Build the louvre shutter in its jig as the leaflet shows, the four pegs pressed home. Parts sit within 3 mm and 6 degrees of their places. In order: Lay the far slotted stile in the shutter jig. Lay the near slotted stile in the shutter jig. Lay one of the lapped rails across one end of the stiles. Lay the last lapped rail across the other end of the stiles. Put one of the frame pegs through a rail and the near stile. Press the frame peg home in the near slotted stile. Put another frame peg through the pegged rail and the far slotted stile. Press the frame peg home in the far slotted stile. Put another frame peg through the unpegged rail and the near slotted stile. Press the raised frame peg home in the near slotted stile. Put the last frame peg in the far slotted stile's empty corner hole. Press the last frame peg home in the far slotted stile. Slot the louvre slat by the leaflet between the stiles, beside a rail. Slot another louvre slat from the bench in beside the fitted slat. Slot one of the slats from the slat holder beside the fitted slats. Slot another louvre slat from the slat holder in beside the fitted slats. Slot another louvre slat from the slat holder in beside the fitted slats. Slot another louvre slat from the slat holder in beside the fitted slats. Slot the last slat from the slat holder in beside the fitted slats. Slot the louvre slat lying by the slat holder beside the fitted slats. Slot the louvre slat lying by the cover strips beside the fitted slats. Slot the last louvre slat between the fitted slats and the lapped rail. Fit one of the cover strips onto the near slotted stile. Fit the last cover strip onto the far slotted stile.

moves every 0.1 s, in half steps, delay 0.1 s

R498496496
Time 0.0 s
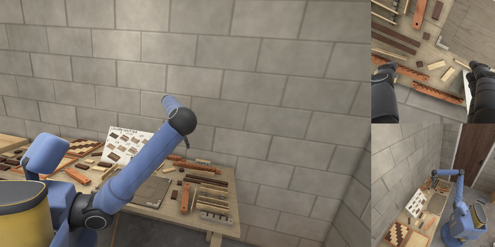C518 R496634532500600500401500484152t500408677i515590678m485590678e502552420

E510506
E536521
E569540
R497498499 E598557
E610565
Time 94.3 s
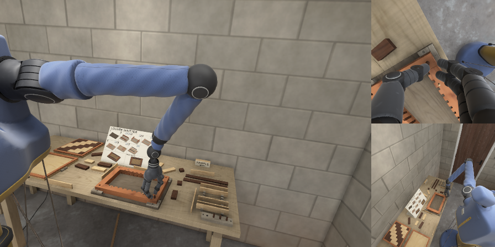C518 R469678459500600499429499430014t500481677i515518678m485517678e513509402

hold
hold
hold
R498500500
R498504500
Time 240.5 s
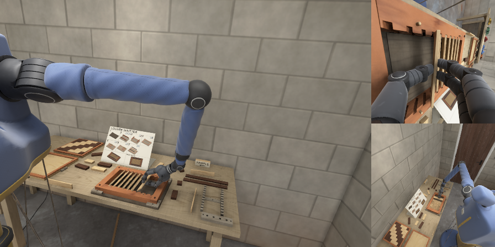C518 R454682490423563510439423516002t500491675i515516677m485515678e513524425

R496500499
R496500497502502498500
R496502497504502499500
R498502498506500499500
R498504498506500499500
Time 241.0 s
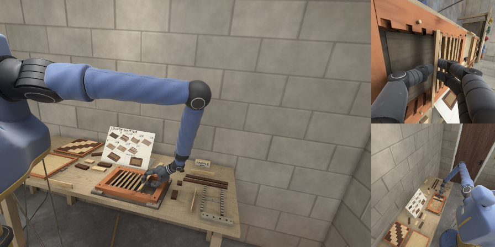C518 R454683490423563512438423515002t500491675i515516677m485515678e513524425

R498504498506500499500
R494502497504500499500
R492502497502502498500
R492504499
R492504499502502500500
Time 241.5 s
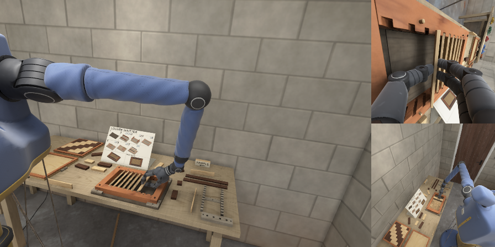C518 R453685490424564514438423512002t500491675i515516677m485515678e513524426

hold
R497498495
hold
hold
R492504499500500498500
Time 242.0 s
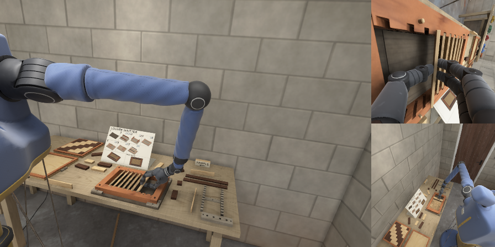C518 R452686490424563515438423512002t500491675i515516677m485515678e513525426

R486510502
R482514501499500496500m500486494
R482514501
R484512499
R486510498500500498500
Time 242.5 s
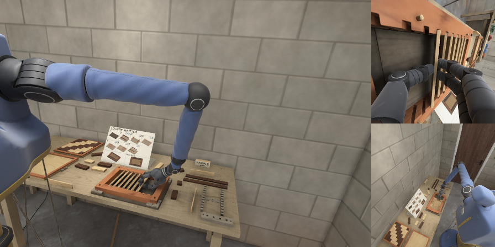C518 R448689491425565515436424512002t500492675i515516677m485515678e513527429

R492504499
Rt500509496i500492497m500489496
Rt500503499i500497499m500496499
R496496499t500499500i500501500m500501500
Rt500498500i500502500m500502500
Rt500497500i500503500m500503500
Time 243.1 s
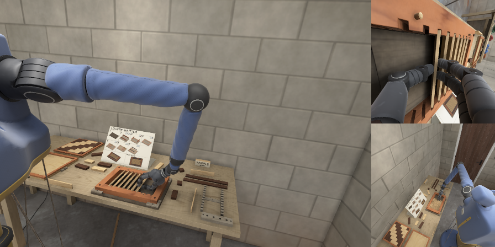C518 R447690491426566515436425512004t500490676i515517677m485517678e513527430

hold
Ri500501500
Ri500498500m500498500
Ri500496500
hold
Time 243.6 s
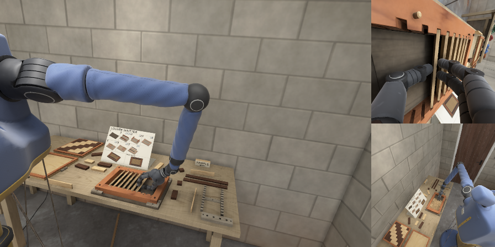C518 R447690491426566515436424512008t500488676i515518677m485518678e513527430

R501494496
R511480494
R524466492
R521450493498500500500e504480462
R517444495t500496500e505478456
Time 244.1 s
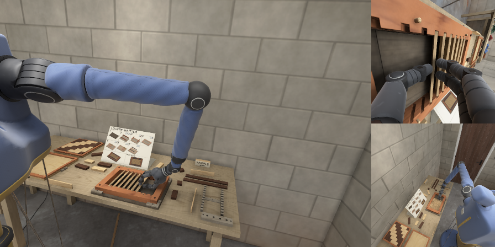C518 R451684490426566515436425513006t500488676i515516678m485517678e514523424

R540450488496500487500t500495500i500501500m500501500e505468446
R572464479493500470500t500495501
R591476474492500462500t500497501
R596484471492498462500i500501501
R598490472492498462500t500499500
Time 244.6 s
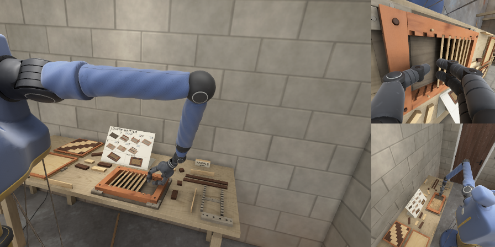C518 R470676485444582511420442516013t500482677i515517678m485518678e514513409

R598494472490500462500t500499500
R598496473490500460500e498484486
R598500471490500460500e498492488
R598502473492500460500
R598506471492500460500
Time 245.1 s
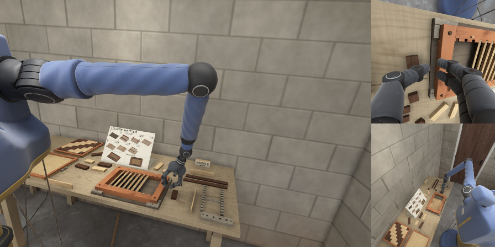C518 R497677478474596505406474520014t500481677i515517678m485518678e513507403

R598508473492500464500
R598514473493500470500
R600518474497500481500
R598522471e503516517
R581520475e503520517
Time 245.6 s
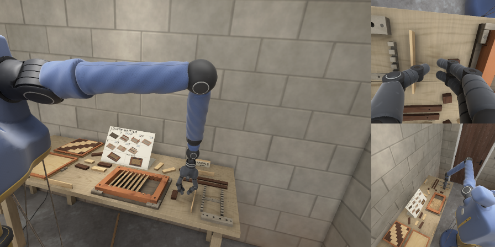C518 R523681471494600500402494520014t500481677i515517678m485518678e513506405

R560516481e503520521
R528510488
R509500497
hold
hold
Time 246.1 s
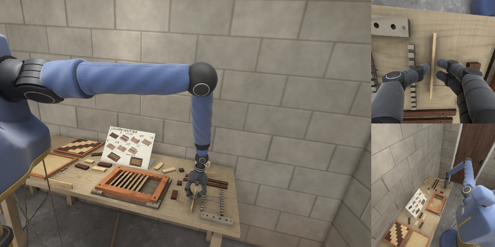C518 R532684469494600501402494520014t500481677i515517678m485518678e513507406

R498514500
R498530500
R500534500
R500526500
R498514502
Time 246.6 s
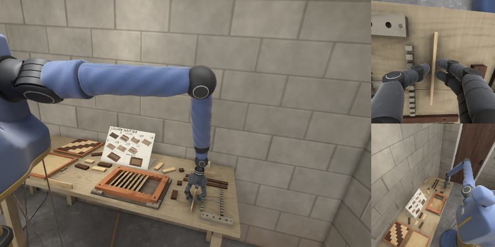C518 R532691469494600501402494520014t500481677i515517678m485518678e514511411

hold
hold
Rt500504500i500495500m500495500
Rt500505500i500494500
R498498498t500505500i500494500m500495500
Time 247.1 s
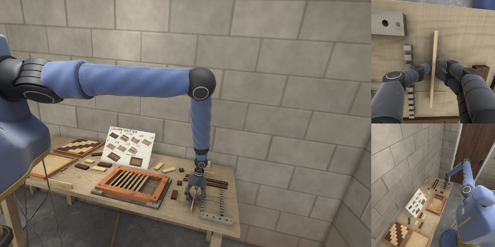C518 R532691469495600501402494520008t500484677i515514679m485515678e514511412

Rt500505500i500494500m500494500
Rt500501500i500499499m500494500
Rt500503499i500496498m500497499
Rt500510495i500491496m500494496
Rt500517492i500487495m500489494
